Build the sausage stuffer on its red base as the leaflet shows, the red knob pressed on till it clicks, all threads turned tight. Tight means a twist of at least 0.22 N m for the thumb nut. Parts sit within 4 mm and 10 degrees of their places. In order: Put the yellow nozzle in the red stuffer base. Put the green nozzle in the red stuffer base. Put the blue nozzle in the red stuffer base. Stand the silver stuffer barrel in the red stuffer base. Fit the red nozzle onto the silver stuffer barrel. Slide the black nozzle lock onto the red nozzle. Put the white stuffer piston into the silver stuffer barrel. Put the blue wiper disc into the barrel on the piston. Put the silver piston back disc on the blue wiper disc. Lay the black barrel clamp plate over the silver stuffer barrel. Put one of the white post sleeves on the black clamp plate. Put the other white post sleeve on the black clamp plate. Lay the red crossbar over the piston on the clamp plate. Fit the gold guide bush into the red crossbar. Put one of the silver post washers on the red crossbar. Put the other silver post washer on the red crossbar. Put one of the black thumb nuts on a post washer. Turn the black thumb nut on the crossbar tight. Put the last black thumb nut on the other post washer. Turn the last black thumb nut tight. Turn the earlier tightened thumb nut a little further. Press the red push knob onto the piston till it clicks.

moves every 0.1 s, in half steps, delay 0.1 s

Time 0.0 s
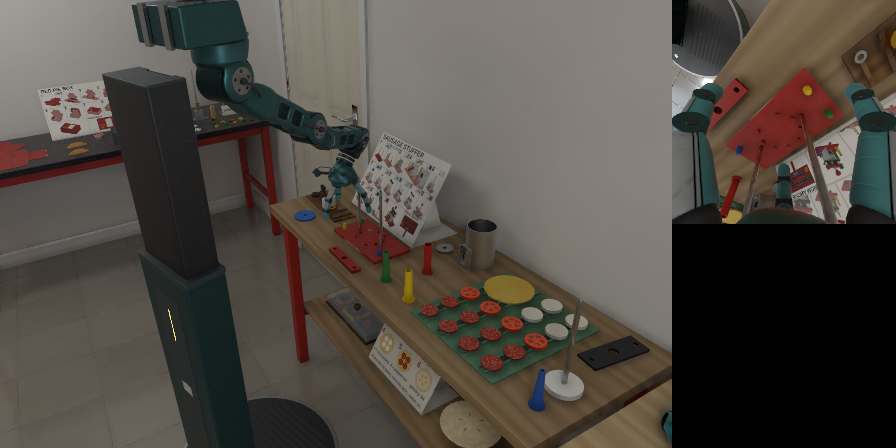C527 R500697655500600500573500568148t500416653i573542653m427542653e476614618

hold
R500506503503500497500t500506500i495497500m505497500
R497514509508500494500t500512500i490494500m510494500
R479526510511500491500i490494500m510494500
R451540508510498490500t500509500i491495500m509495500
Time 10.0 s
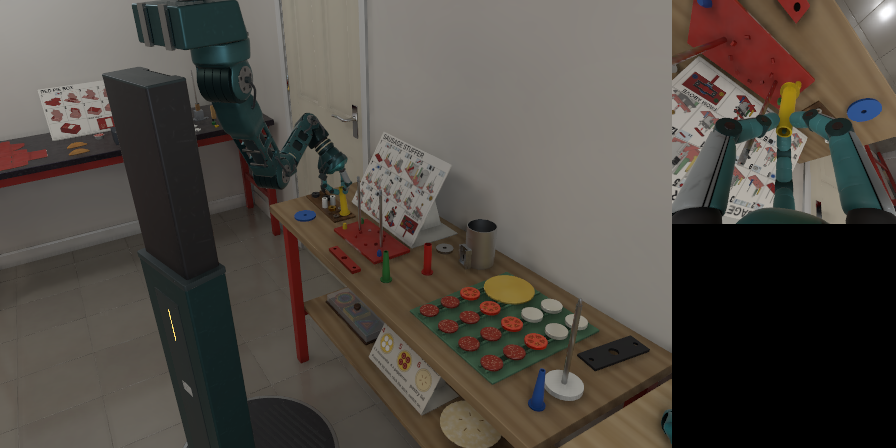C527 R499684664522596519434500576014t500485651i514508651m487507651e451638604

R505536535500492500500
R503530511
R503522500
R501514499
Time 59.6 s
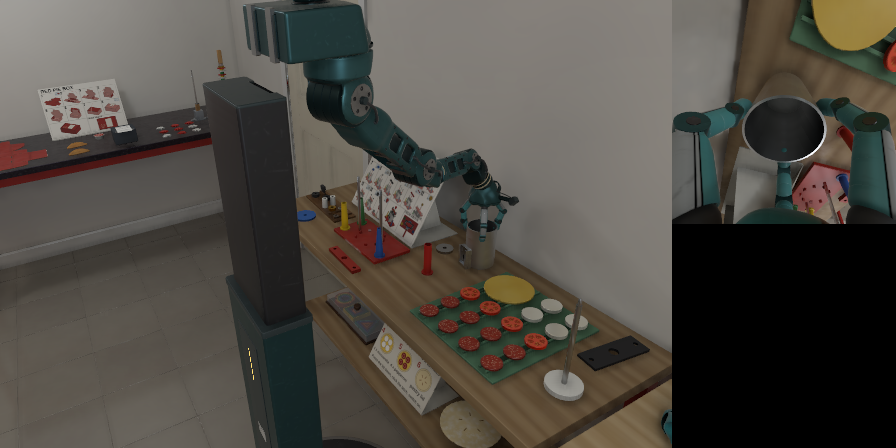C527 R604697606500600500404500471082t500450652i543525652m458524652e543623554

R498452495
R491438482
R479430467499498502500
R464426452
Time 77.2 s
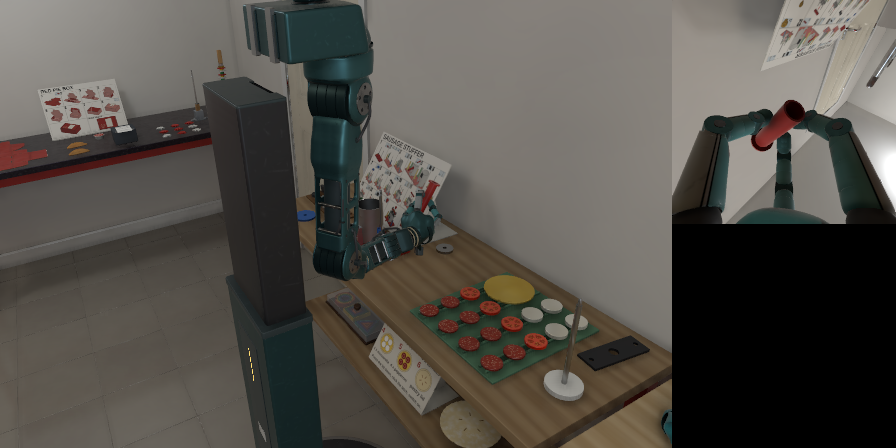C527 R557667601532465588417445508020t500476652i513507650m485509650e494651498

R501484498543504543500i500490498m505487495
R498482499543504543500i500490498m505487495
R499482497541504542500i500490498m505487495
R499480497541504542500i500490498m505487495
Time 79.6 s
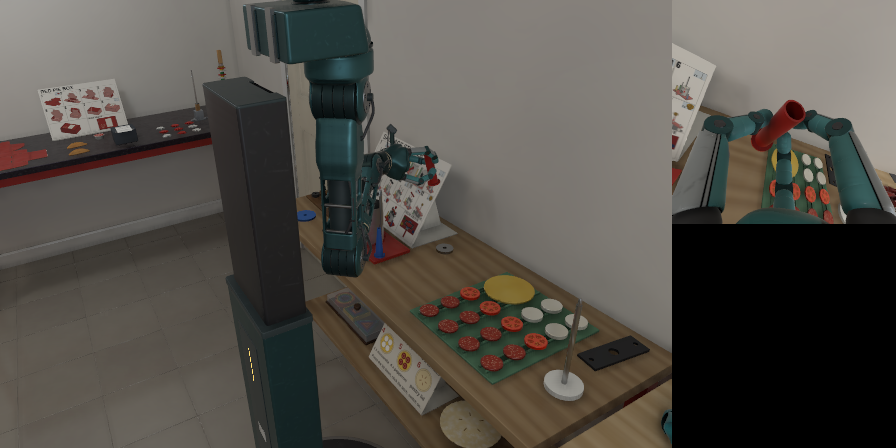C527 R561636593590527534536500407020t500476652i513507650m485509650e497651501

Ri500490498m505487495
Ri500490498m505487495
Ri500490498m505487495
Ri500490498m505487495 B500500499
Ri500490498m505487495 B500500493
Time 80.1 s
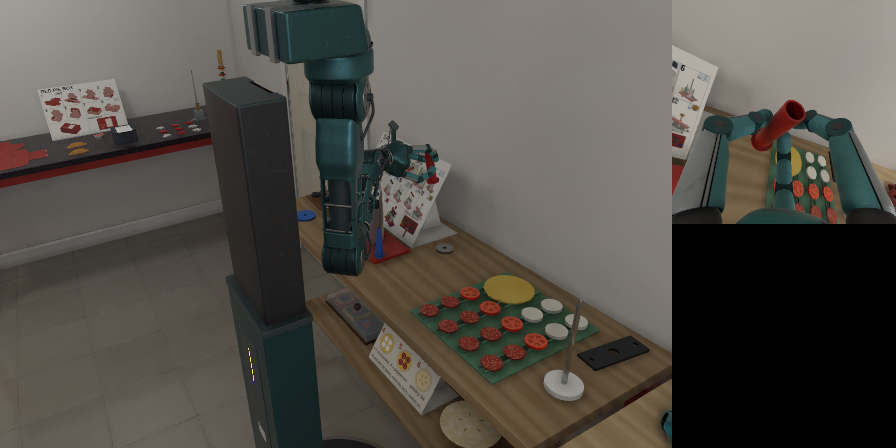C527 R561636593590528534535500406020t500476652i513507650m485509650e497651502

Ri500490498m505487495 B500500485
Ri500490498m505487495 B500500477
Ri500490498m505487495 B500500469
R501500498i500490498m505487495 B500500462
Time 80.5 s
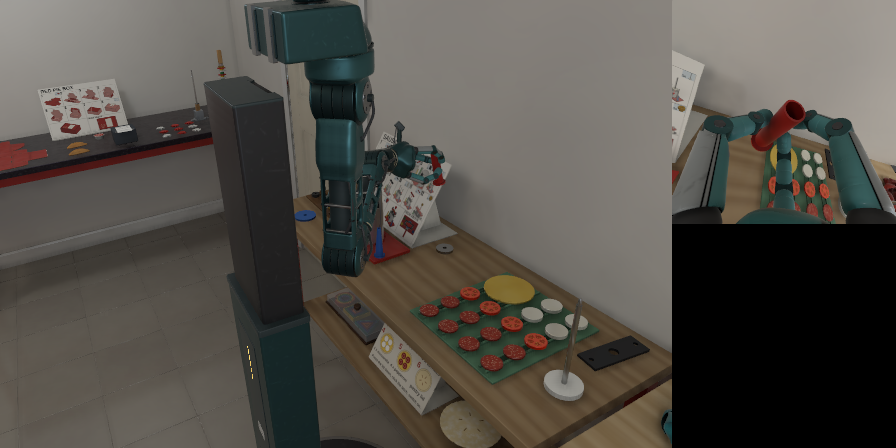C527 R567636588592528528529500404020t500476652i513507650m485509650e497651501

Ri500490498m505487495 B500500456
Ri500490498m505487495 B500500449
Ri500490498m505487495 B500500443
R503500499i500490498m505487495 B500500438
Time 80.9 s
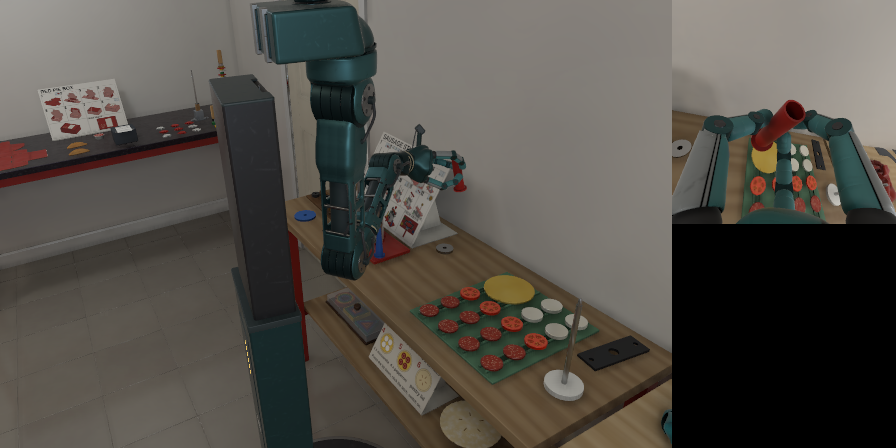C527 R580636574595528514514500401020t500476652i513507650m485509650e498651498

Ri500490498m505487495 B500500433
Ri500490498m505487495 B500500429
Ri500490498m505487495 B500500426
Ri500490498m505487495 B500500423
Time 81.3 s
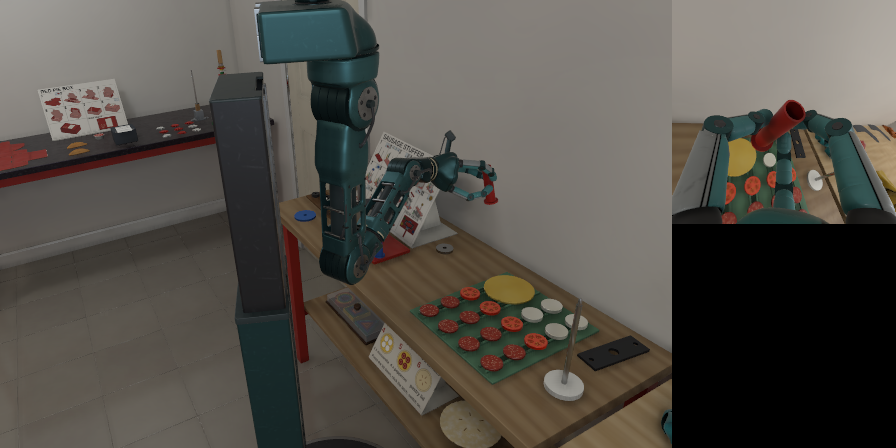C527 R594636550596528493493500400020t500476652i513507650m485509650e497651495

Ri500490498m505487495 B500500420
Ri500490498m505487495 B500500418
Ri500490498m505487495 B500500418
Ri500490498m505487495 B500500418
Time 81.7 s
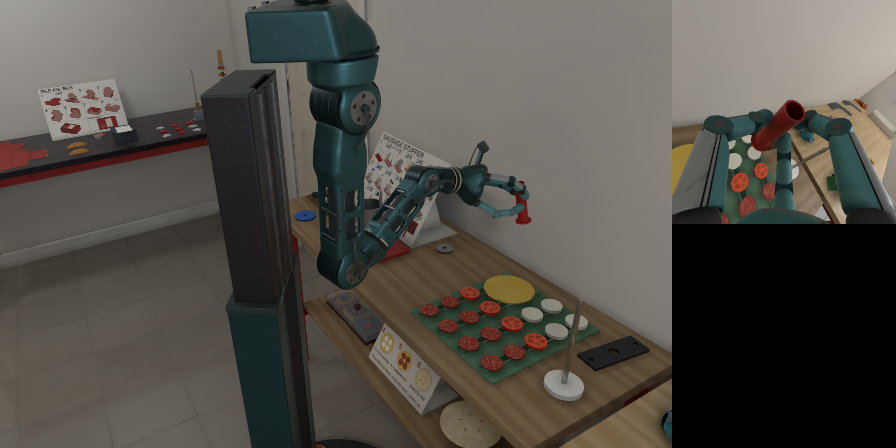C527 R604636517590528467465500406020t500476652i513507650m485509650e496651491

Ri500490498m505487495 B500500419
Ri500490498m505487495 B500500420
Ri500490498m505487495 B500500423
Ri500490498m505487495 B500500426
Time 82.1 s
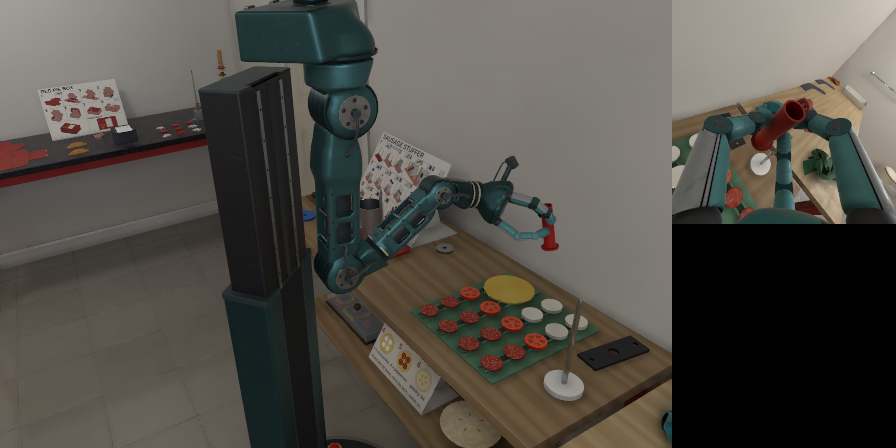C527 R605636487579528446444500417020t500476652i513507650m485509650e493651487

Ri500490498m505487495 B500500429
Ri500490498m505487495 B500500434
Ri500490498m505487495 B500500439
Ri500490498m505487495 B500500444
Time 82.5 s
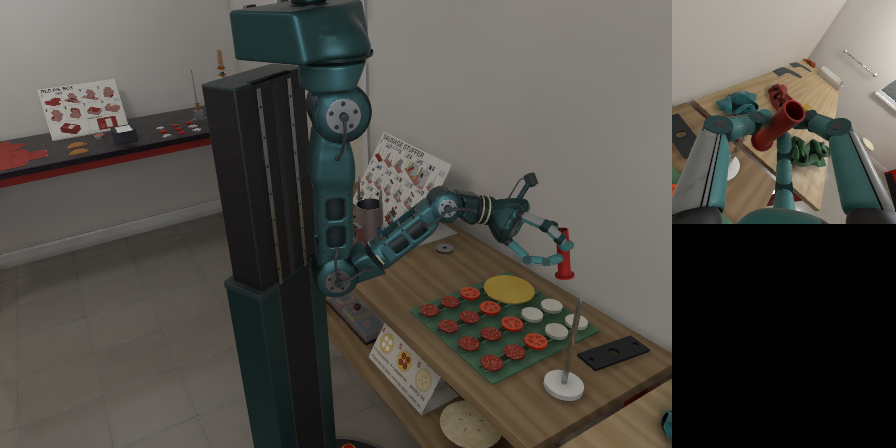C527 R600636463567528431428500430020t500476652i513507650m485509650e491651485

Ri500490498m505487495 B500500450
Ri500490498m505487495 B500500457
R500500503i500490498m505487495 B500500464
Ri500490498m505487495 B500500471
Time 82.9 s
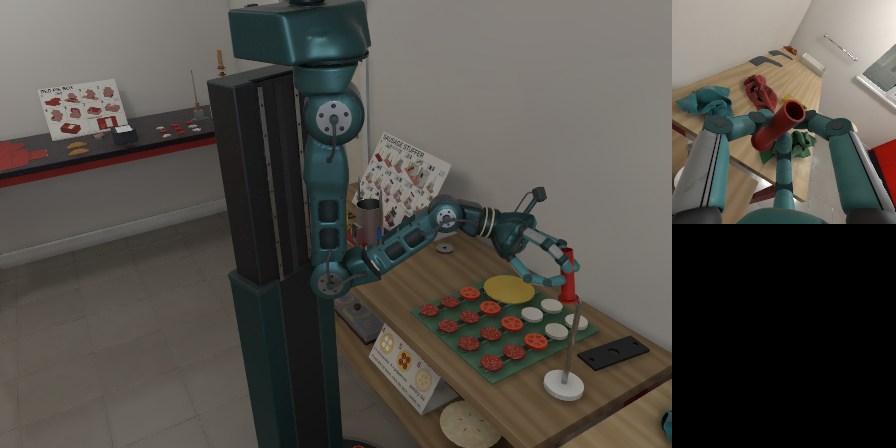C527 R595636450559528424421500439020t500476652i513507650m485509650e489651484

Ri500490498m505487495 B500500478
Ri500490498m505487495 B500500487
Ri500490498m505487495 B500500494
Ri500490498m505487495 B498500499
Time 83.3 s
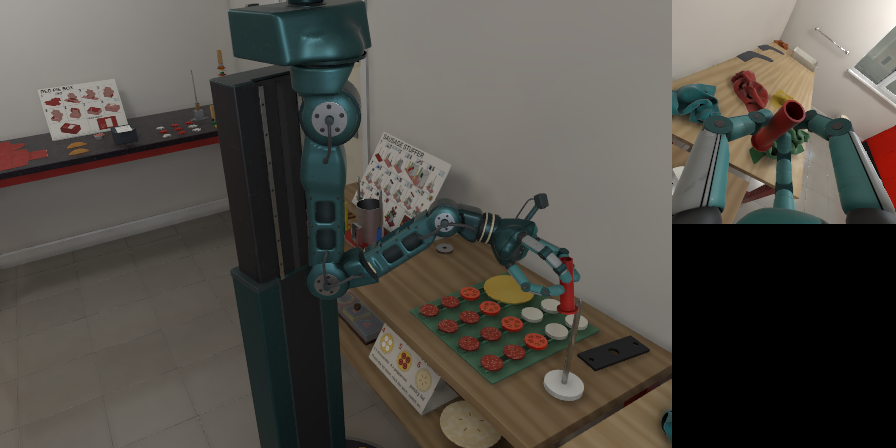C527 R593636444555528421418500443020t500476652i513507650m485509650e488651484

Ri500490498m505487495 B493500500
R500498503i500490498m505487495 B487500501
Ri500490498m505487495 B482500501
Ri500490498m505487495 B477500500
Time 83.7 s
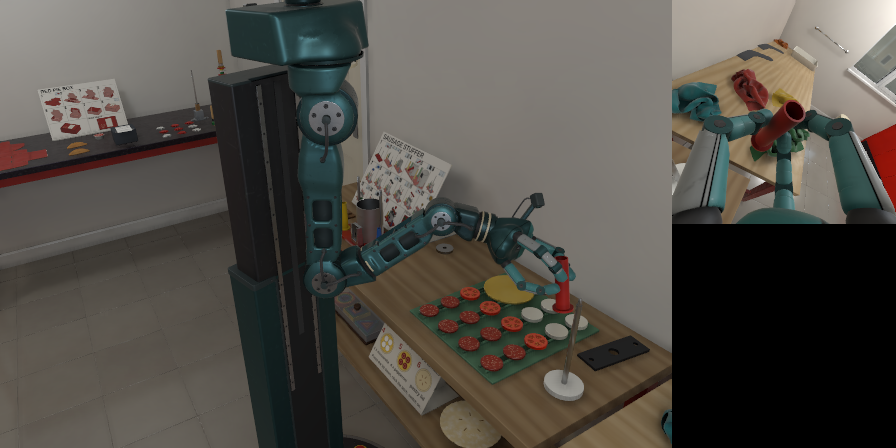C527 R590636448555528421418500443020t500476652i513507650m485509650e485651487

Ri500490498m505487495 B471500500
Ri500490498m505487495 B466500500
Ri500490498m505487495 B461500500
Ri500490498m505487495 B457500500
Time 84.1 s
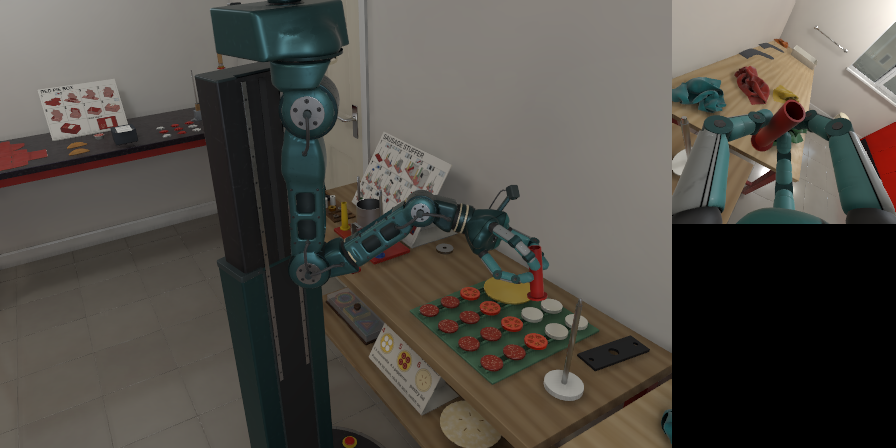C527 R580636459555528421418500443020t500476652i513507650m485509650e476651498

Ri500490498m505487495 B452500500
Ri500490498m505487495 B448500500
Ri500490498m505487495 B444500500
Ri500490498m505487495 B440500500
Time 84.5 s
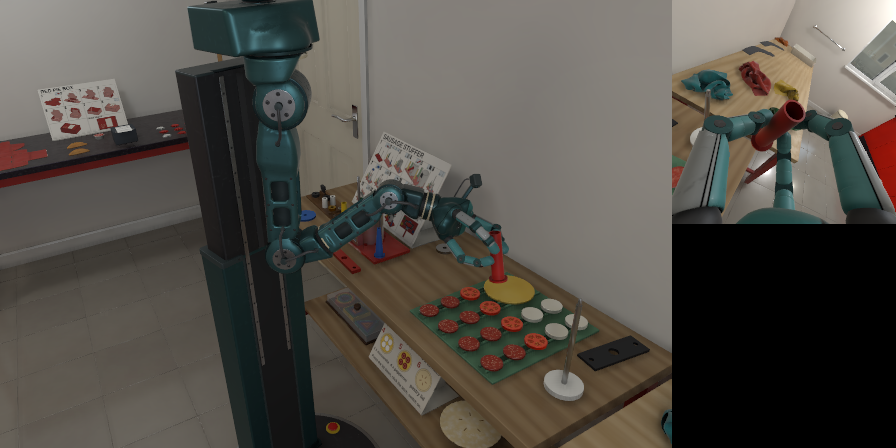C527 R563636479555528421418500443020t500476652i513507650m485509650e461651516

Ri500490498m505487495 B438500500
Ri500490498m505487495 B435500500
Ri500490498m505487495 B433500499
Ri500490498m505487495 B431500499
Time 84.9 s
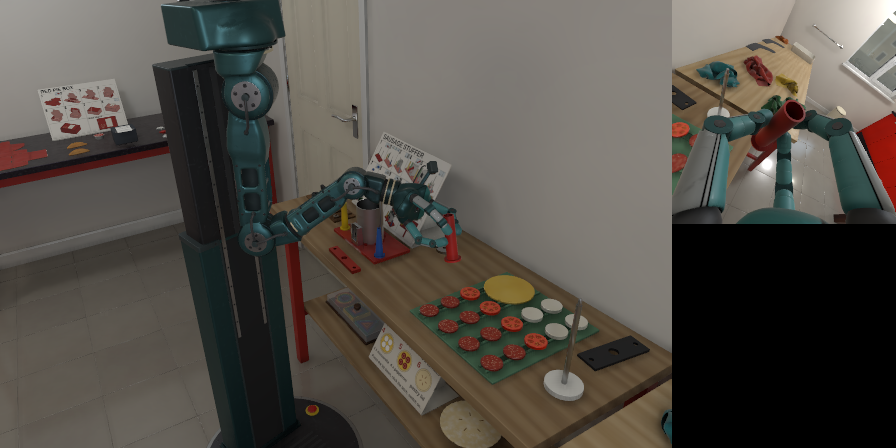C527 R546636498555528421418500443020t500476652i513507650m485509650e442651537

Ri500490498m505487495 B429500500
Ri500490498m505487495 B428500500
Ri500490498m505487495 B427500500
Ri500490498m505487495 B427500500
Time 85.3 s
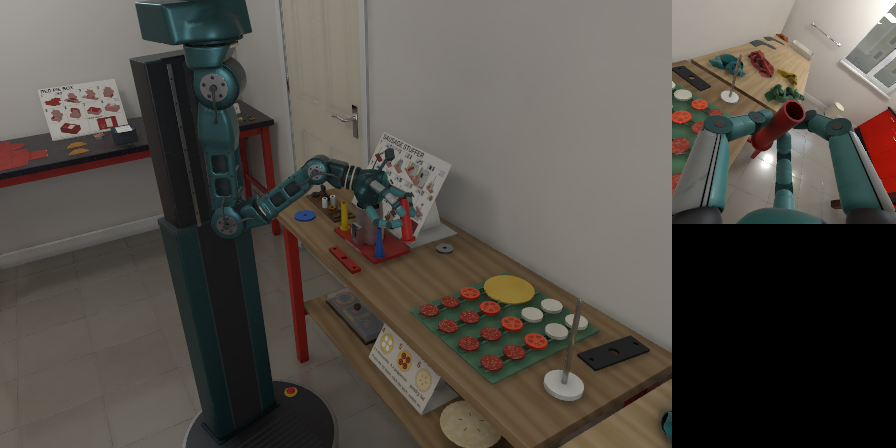C527 R523636525555528421418500443020t500476652i513507650m485509650e421651561

Ri500490498m505487495 B427500500
Ri500490498m505487495 B428500500
Ri500490498m505487495 B430500500
Ri500490498m505487495 B431500500
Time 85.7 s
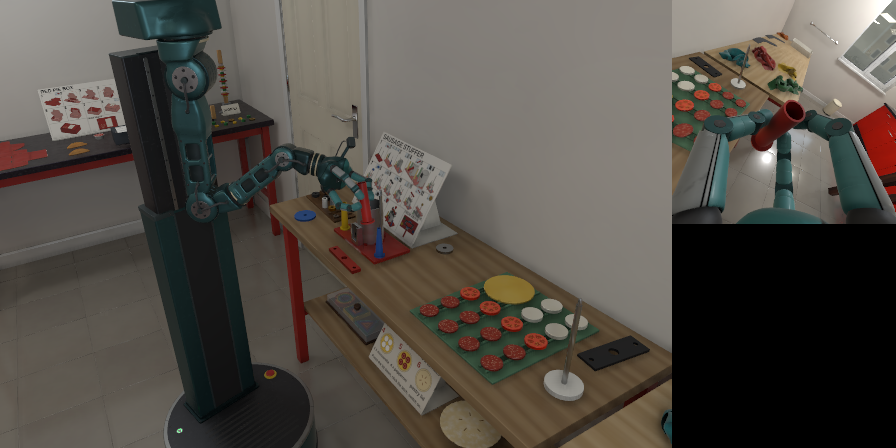C527 R502636549555527421418500443020t500476652i513507650m485509650e400651585

Ri500490498m505487495 B432500499
Ri500490498m505487495 B435500499
Ri500490498m505487495 B438500500
Ri500490498m505487495 B440500500
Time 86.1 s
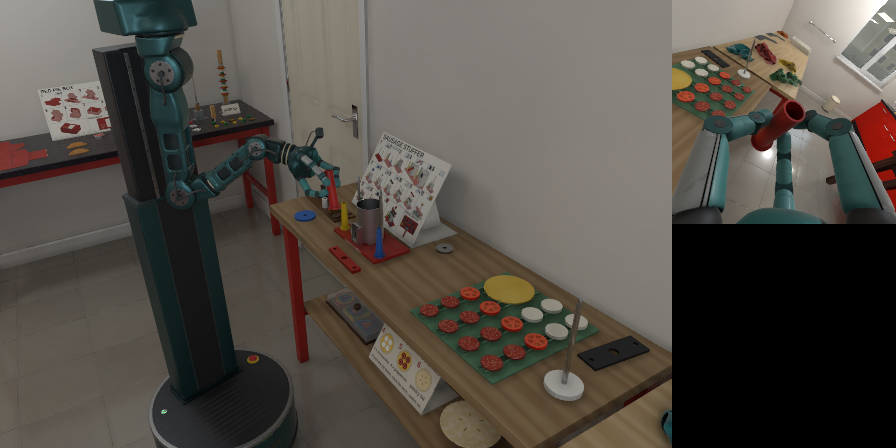C527 R485636568555527421418500443020t500476652i513507650m485509650e381651607

Ri500490498m505487495 B444500500
Ri500490498m505487495 B449500500
Ri500490498m505487495 B452500500
Ri500490498m505487495 B456500500
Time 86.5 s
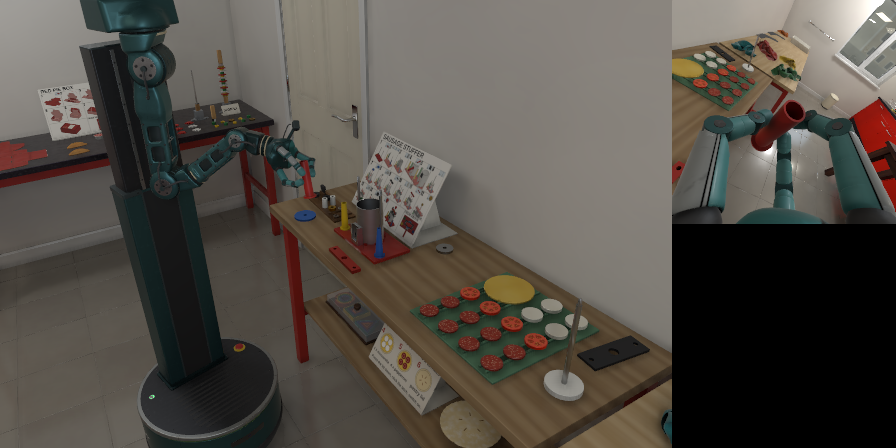C527 R470636586555527421418500443020t500476652i513507650m485509650e365651625

Ri500490498m505487495 B462500500
Ri500490498m505487495 B467500500
Ri500490498m505487495 B471500500
Ri500490498m505487495 B477500500
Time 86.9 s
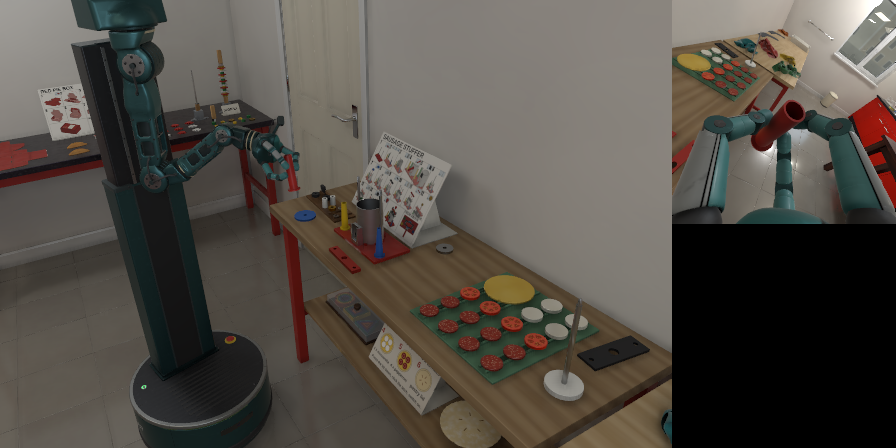C527 R459636598555527421418500443020t500476652i513507650m485509650e355651636

Ri500490498m505487495 B482500500
Ri500490498m505487495 B488500500
Ri500490498m505487495 B493500500
Ri500490498m505487495 B498500502
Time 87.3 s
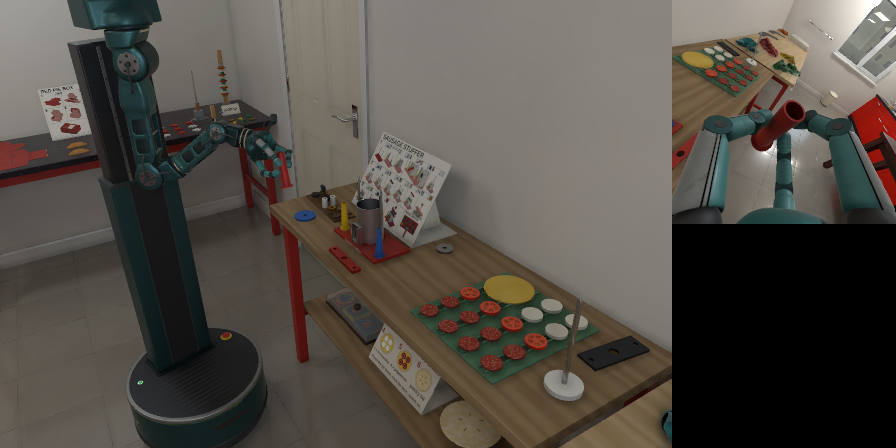C527 R456636602555527421418500443020t500476652i513507650m485509650e352651641

Ri500490498m505487495 B500500511
Ri500490498m505487495 B501500526
Ri500490498m505487495 B500500540
R500500503i500490498m505487495 B500500551
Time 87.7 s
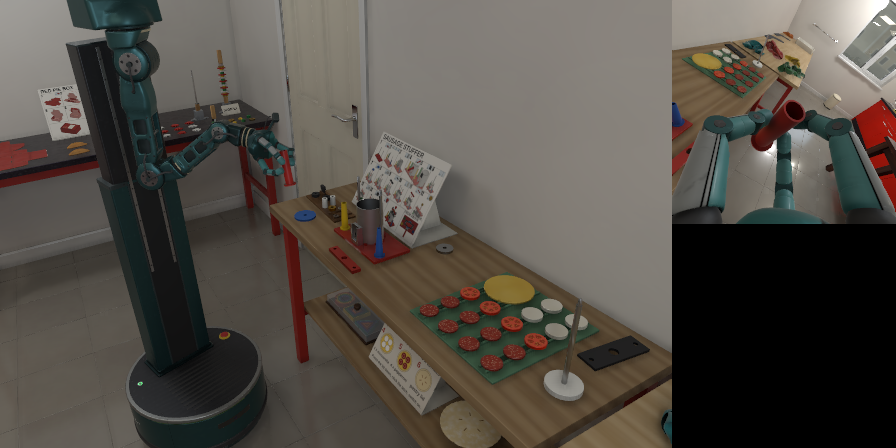C527 R460636609560528425422500437020t500476652i513507650m485509650e353651641

Ri500490498m505487495 B500500560
R500500503i500490498m505487495 B500500567
Ri500490498m505487495 B500500572
Ri500490498m505487495 B500500573
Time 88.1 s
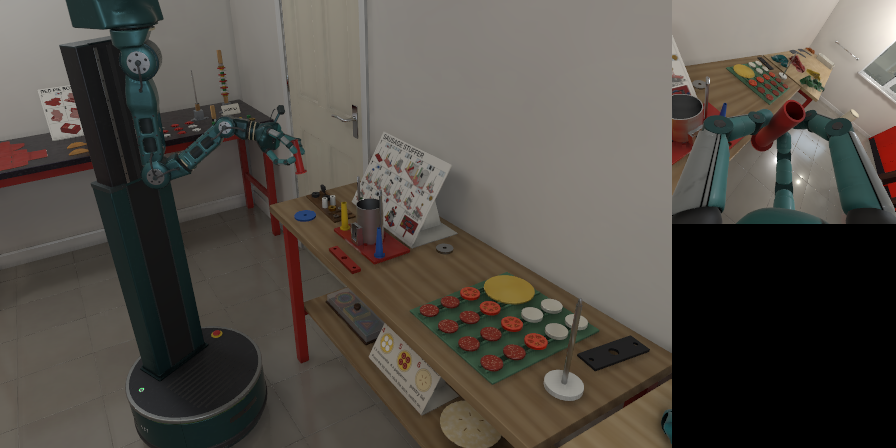C527 R466636633574528439436500423020t500476652i513507650m485509650e355651643

Ri500490498m505487495 B500500571
R498498501502498499500i500490498m505487495 B500500566
Ri500490498m505487495 B500500560
R500500500500500500500i500490498m505487495 B500500551
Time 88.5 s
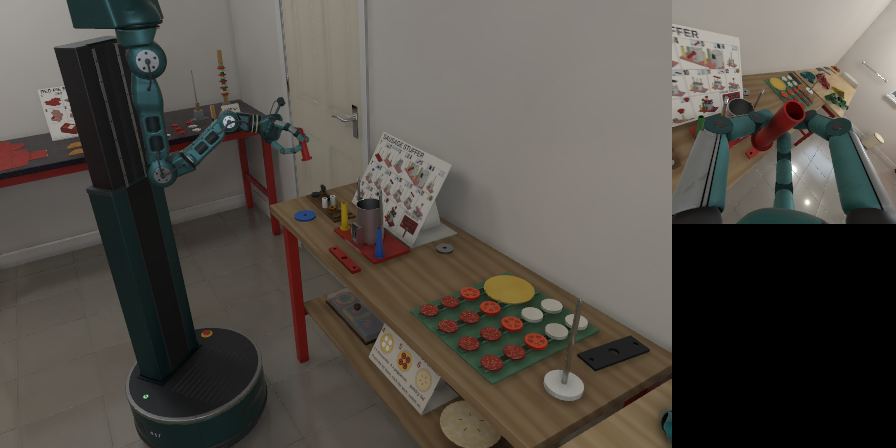C527 R468636659585528456454500411020t500476652i513507650m485509650e357651645

Ri500490498m505487495 B500500538
R501500497i500490498m505487495 B500500525
Ri500490498m505487495 B500500511
R499500496i500490498m505487495
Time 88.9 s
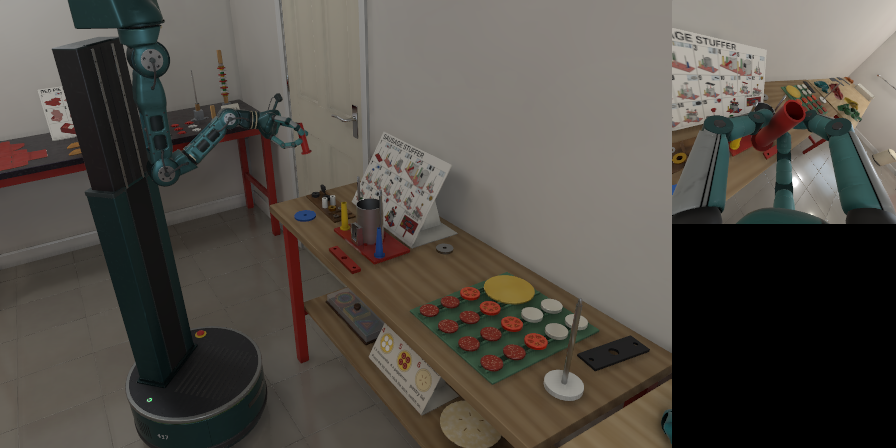C527 R468636669589528463461500408020t500476652i513507650m485509650e358651647

R499500498i500490498m505487495
Ri500490498m505487495
Ri500490498m505487495
Ri500490498m505487495
Ri500490498m505487495
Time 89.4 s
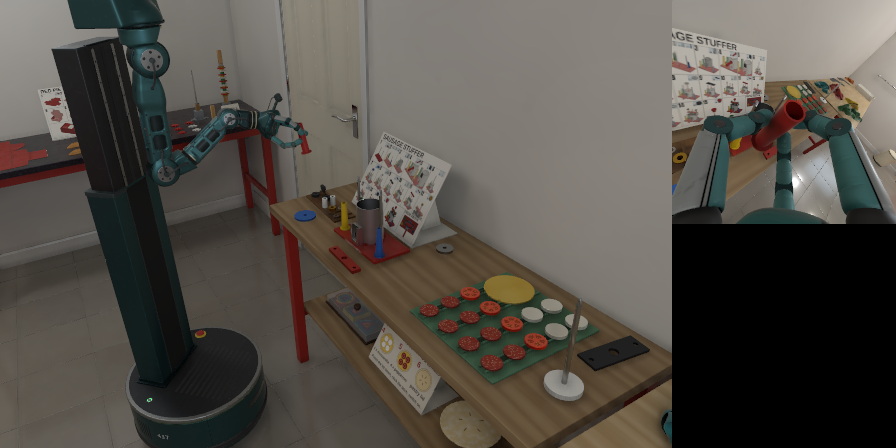C527 R468636669589528463461500408020t500476652i513507650m485509650e358651647

Ri500490498m505487495
Ri500490498m505487495
Ri500490498m505487495
Ri500490498m505487495
R503508497496496499500i500490498m505487495
R506516492489492499500i500490498m505487495
R511524486482488497500i500490498m505487495
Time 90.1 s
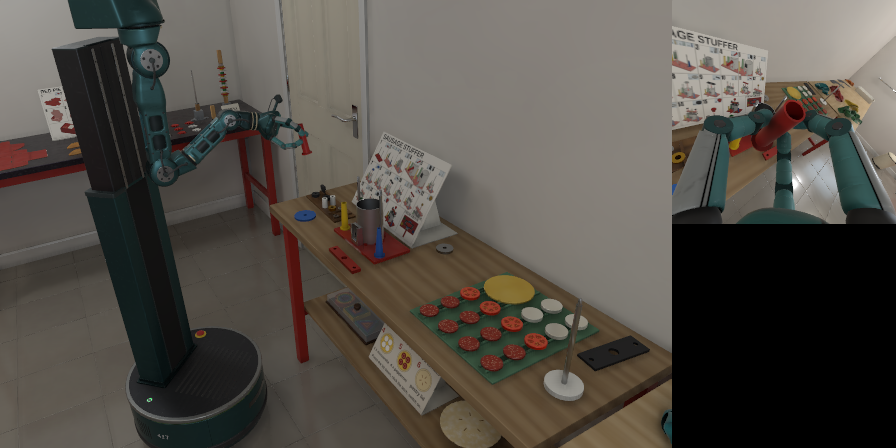C527 R468638668590526464464497407020t500476652i513507650m485509650e357651646

R513530486476484497500i500490498m505487495
R513532488474480495500i500490498m505487495
R515532487472478496500i500490498m505487495
R515532487470478496500i500490498m505487495
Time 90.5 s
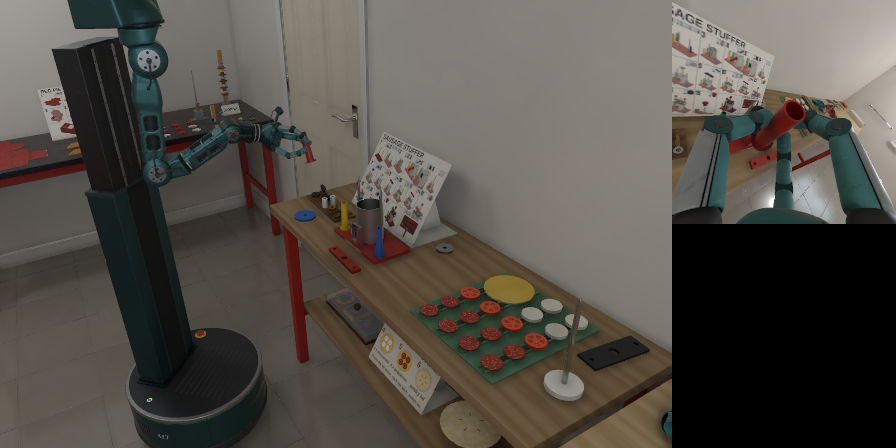C527 R472645665595516475479476405020t500476652i513507650m485509650e352651646

R513530488470478496500i500490498m505487495
R513530486467476495500i500490498m505487495
R513530486465474494500i500490498m505487495
R511530482461474495500i500490498m505487495
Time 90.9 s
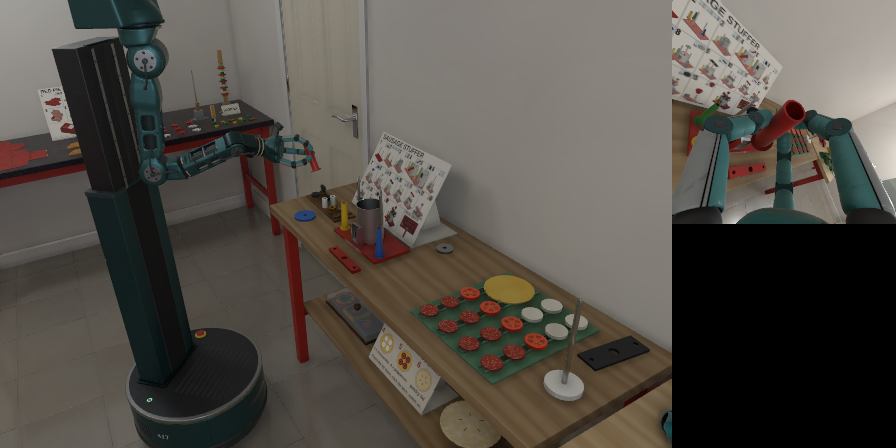C527 R475652662599508490495453412020t500476652i513507650m485509650e351650648

R511530480459472495500i500490498m505487495
R511530480457468494500i500490498m505487495
R512530478454466493500i500490498m505487495
R512530476454466493500i500490498m505487495
